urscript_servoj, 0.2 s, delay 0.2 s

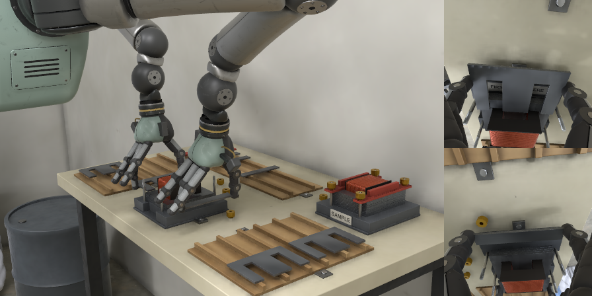R joints 96 42 -122 130 -54 -13 -9, 360 -134 57, -1 19 -98, -100 -1 1, 113, tips 0 -66 146, 23 100 132, 0 64 148, -23 104 128. L joints 89 29 -114 126 -62 -14 3, 356 76 50, -1 -13 -99, 100 2 -1, 113, tips 0 66 146, 23 -102 130, 0 -64 148, -23 -102 130. Torso joints 813. Base. Camera -221 -1081 470, 53 81 -27, 83 -55 -3
servoj([1.6689, 0.7315, -2.1265, 2.2707, -0.9442, -0.2194, -0.1636]) # right
rq_move(27) # right
set_thumb([0.000, -0.066, 0.146]) # right
set_index([0.023, 0.100, 0.132]) # right
set_middle([0.000, 0.064, 0.148]) # right
set_ring([-0.023, 0.104, 0.128]) # right
servoj([1.5607, 0.5120, -1.9882, 2.1961, -1.0863, -0.2482, 0.0529]) # left
rq_move(27) # left
set_thumb([0.000, 0.066, 0.146]) # left
set_index([0.023, -0.102, 0.130]) # left
set_middle([0.000, -0.064, 0.148]) # left
set_ring([-0.023, -0.102, 0.130]) # left
set_torso([0.813])
set_base([0.000, 0.000, 0.0000])

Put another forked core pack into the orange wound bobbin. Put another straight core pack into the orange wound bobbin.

servoj([1.6322, 0.6331, -2.0895, 2.2405, -0.9420, -0.2334, -0.0922]) # right
rq_move(57) # right
set_thumb([0.000, -0.025, 0.146]) # right
set_index([0.023, 0.104, 0.127]) # right
set_middle([0.000, 0.003, 0.141]) # right
servoj([1.5517, 0.4549, -1.9797, 2.1719, -1.1026, -0.2546, 0.0943]) # left
rq_move(57) # left
set_thumb([0.000, 0.025, 0.146]) # left
set_middle([0.000, -0.004, 0.141]) # left
set_ring([-0.023, -0.102, 0.129]) # left
set_base([0.000, 0.000, 0.0001])
